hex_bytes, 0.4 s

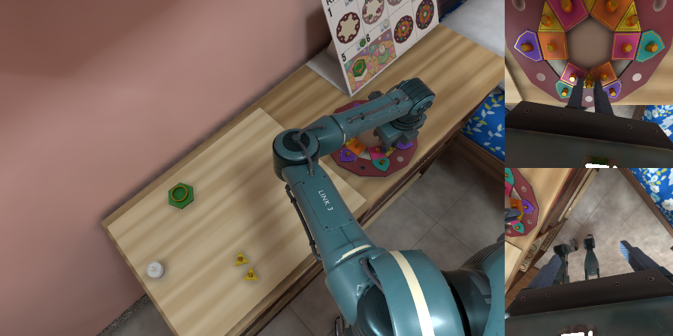R 527 615 356, 0 100 0, 100 0 5, 110. L 279 812 446, 0 100 0, 88 0 47, 20. Base. Camera 1668, -10 89 44, 99 11 0

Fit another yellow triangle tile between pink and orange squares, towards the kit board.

80080080080080080000087067B5DC8028007E5D1F800800800
